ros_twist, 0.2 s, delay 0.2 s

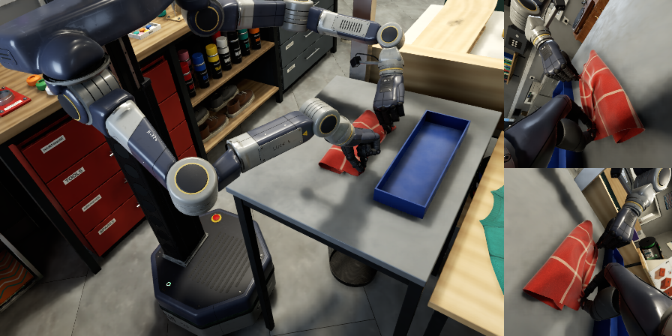R 579 93 21, 30 -7 -95, 25 97 0, 0, tips 15 39 124, 16 55 124, 7 45 64, -10 42 57, -22 42 52. L 604 273 22, 32 -1 -95, 3 100 0, 0, tips 15 -40 124, 17 -56 125, 6 -45 64, -10 -43 57, -22 -41 52. Base. Camera 735 -605 691, -43 60 -68, 87 47 -13

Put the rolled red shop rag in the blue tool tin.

right_twist: {linear: {x: 0.010, y: -0.024, z: 0.015}, angular: {x: 0.00, y: 0.00, z: 0.00}}
right_gripper: {position: 0.047}
right_thumb: {thumb_x: 0.000, thumb_y: -0.008, thumb_z: 0.000}
right_index: {index_x: 0.001, index_y: 0.034, index_z: -0.005}
right_middle: {middle_x: -0.002, middle_y: -0.001, middle_z: 0.022}
right_ring: {ring_x: 0.000, ring_y: 0.004, ring_z: -0.008}
right_little: {little_x: 0.000, little_y: 0.000, little_z: 0.000}
left_twist: {linear: {x: 0.015, y: 0.016, z: 0.015}, angular: {x: 0.00, y: 0.00, z: 0.00}}
left_gripper: {position: 0.047}
left_thumb: {thumb_x: -0.001, thumb_y: 0.010, thumb_z: 0.000}
left_index: {index_x: -0.002, index_y: -0.009, index_z: 0.001}
left_middle: {middle_x: 0.000, middle_y: 0.001, middle_z: 0.014}
left_ring: {ring_x: 0.000, ring_y: 0.007, ring_z: 0.025}
left_little: {little_x: 0.000, little_y: 0.000, little_z: 0.000}
cmd_vel: {linear: {x: 0.000, y: 0.000}, angular: {z: 0.00}}
